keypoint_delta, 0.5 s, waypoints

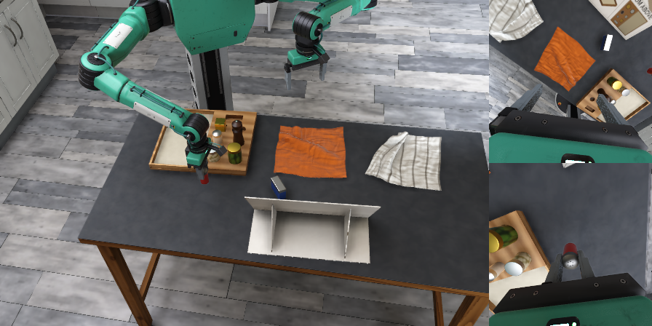R -219 1235 1096, -1 100 -1, -30 -1 -95, 29. L 141 1008 1281, 0 100 0, -94 0 -33, 110. Base. Camera 1363, -4 74 67, 100 6 0

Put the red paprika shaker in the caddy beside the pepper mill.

R521459617486501494515501509 L500500500500500500500500500 B500500500
